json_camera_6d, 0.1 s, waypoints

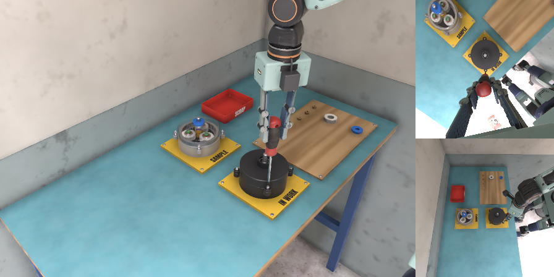R 149 -18 823, 0 80 60, 97 -15 20, 32. Base. Camera 1583, -1 -80 -60
{"arm": {"position": [0.149, -0.018, 0.823], "rotation": [-0.251, -0.579, 0.776, 0.968, -0.153, 0.199], "gripper": 0.032}, "base": [0.000, 0.000, 0.000]}

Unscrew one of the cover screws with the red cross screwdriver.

{"arm": {"position": [0.149, -0.020, 0.824], "rotation": [0.246, -0.584, 0.773, 0.969, 0.145, -0.198], "gripper": 0.000}, "base": [0.000, 0.000, 0.000]}
